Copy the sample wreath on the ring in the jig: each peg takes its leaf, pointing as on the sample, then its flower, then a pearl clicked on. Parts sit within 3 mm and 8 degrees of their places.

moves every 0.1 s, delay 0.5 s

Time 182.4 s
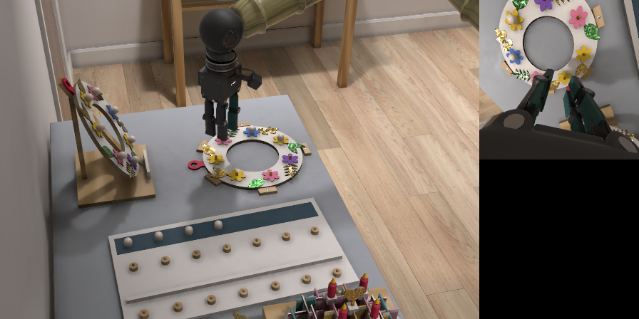C538 R493718548500600501450501413030e598635602

R499513454
R499518471
R500519486
R500517496
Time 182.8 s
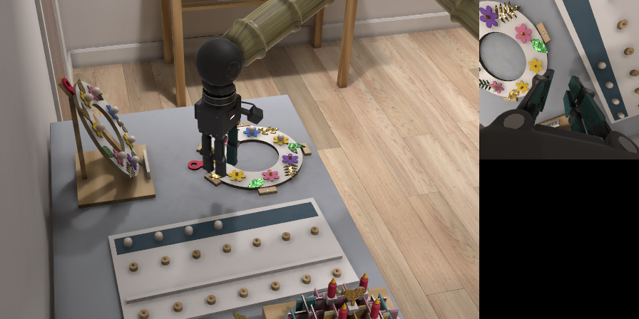C538 R493718518500600501450501414030e585630589

R501514499
R500509500
R500505500
hold
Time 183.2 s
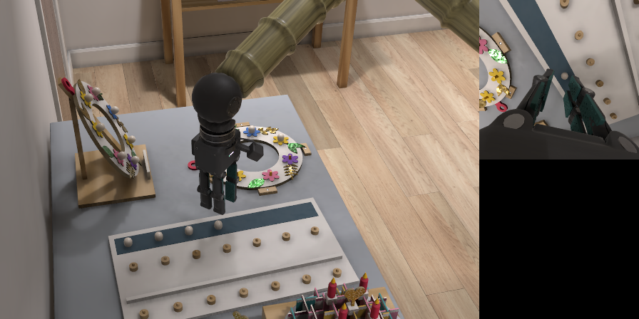C538 R493723498500600501450501414030e574629577

hold
hold
hold
hold
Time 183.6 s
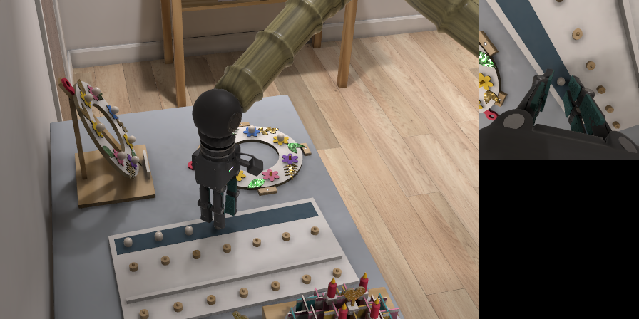C538 R493729497500600501450501414030e572631577

R500500500
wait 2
R500504499
R499508498
R499510497
R500509498
R500507499
R500504499
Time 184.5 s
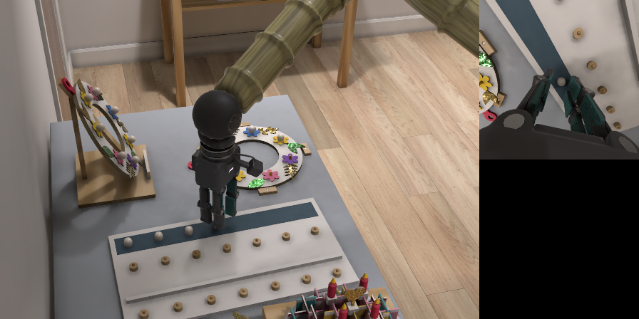C538 R493730497500600501450500414030e572632577

hold
hold
R500500500500500500470
hold
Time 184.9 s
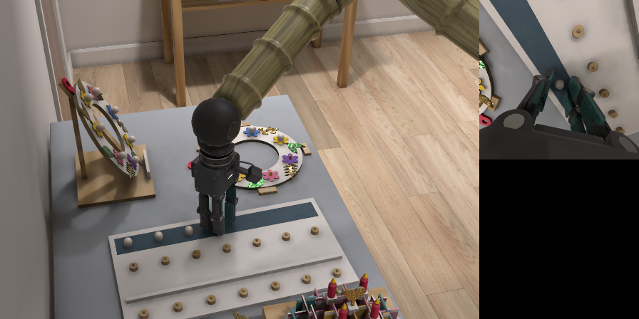C538 R493734496500600501450501414030e571633576

hold
hold
hold
hold
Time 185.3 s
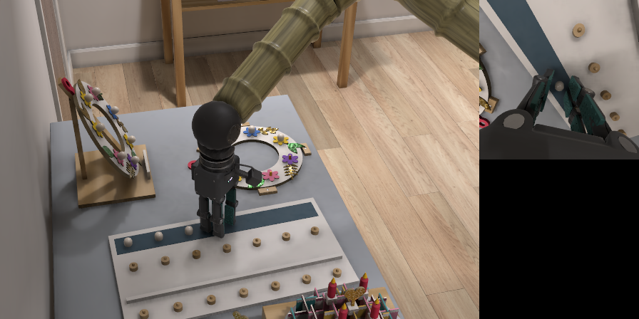C538 R493735496500600501450501414030e570634576

R501497500
R501492500
R500483499
R499474500
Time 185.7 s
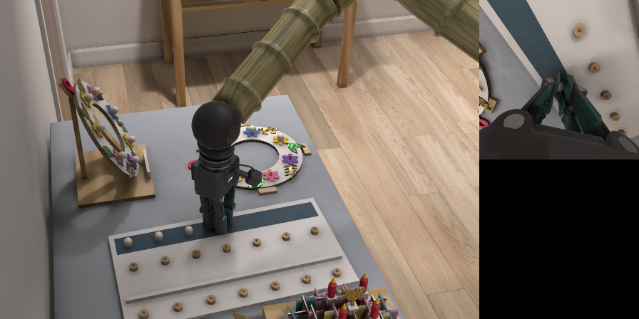C538 R493735496500600501450501414010e570634576

R499469505
R500469513
R499477528
R498486543
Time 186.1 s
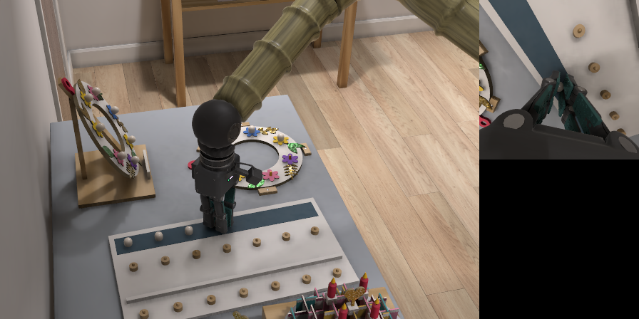C538 R493734496500600501450500414010e571633576

R497494557
R497498566
R498502569
R498504566
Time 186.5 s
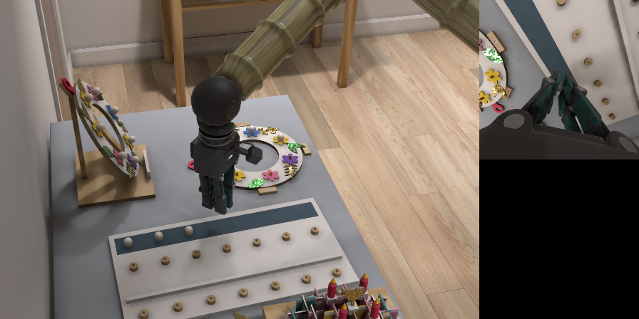C538 R493721499500600501450500414010e575629578

R497508556
R498513543
R499518526
R500519512
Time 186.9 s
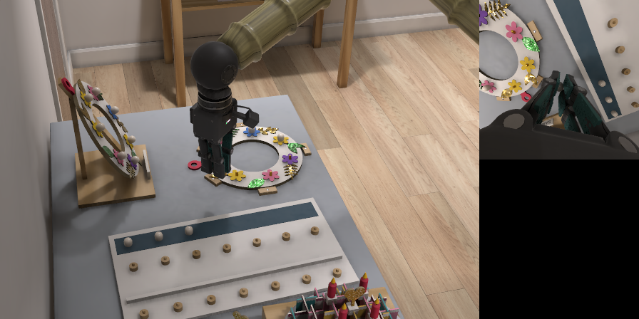C538 R491718522500600500450500414010e585632590

R500517504
R500513500
R500509499
R500504499
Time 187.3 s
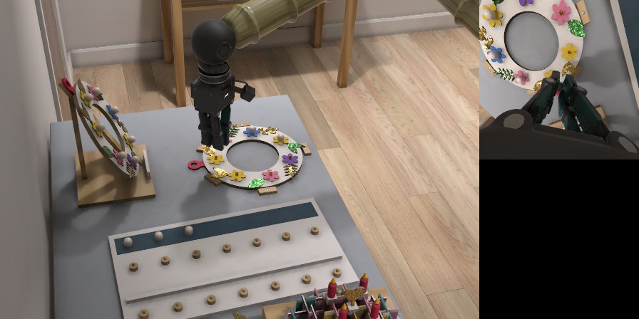C538 R490721546500600500450500413010e594637600

R500501499
hold
hold
hold
